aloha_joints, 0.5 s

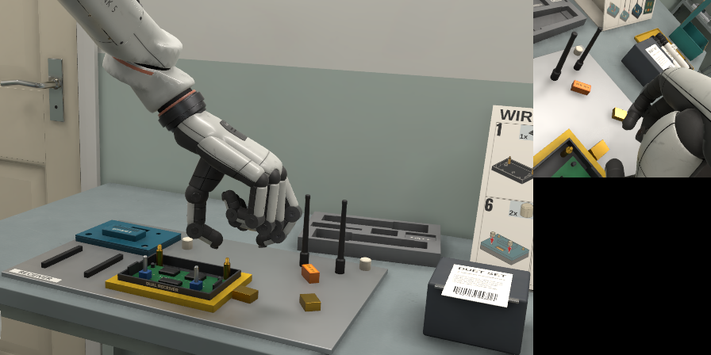R joints -1 2 117 -63 73 81, 530 -121 85, -2 0 -100, 19 -98 0, 28, tips 22 30 160, 24 96 157, 9 62 105, -14 57 93, -30 55 84. Torso joints 371. Base. Camera -298 -369 396, 94 25 -24, 26 -96 4
[-0.014, 0.034, 2.049, -1.094, 1.274, 1.406, 0.20, 0.022, 0.030, 0.160, 0.024, 0.096, 0.157, 0.009, 0.062, 0.105, -0.014, 0.057, 0.093, -0.030, 0.055, 0.084, 0.371, 0.000, 0.000, 0.000]

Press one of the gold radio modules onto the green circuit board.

[0.170, 0.007, 2.123, -1.036, 0.942, 1.255, 0.09, 0.024, 0.042, 0.155, 0.025, 0.090, 0.157, 0.009, 0.062, 0.105, -0.014, 0.057, 0.093, -0.030, 0.055, 0.085, 0.371, 0.000, 0.000, 0.000]
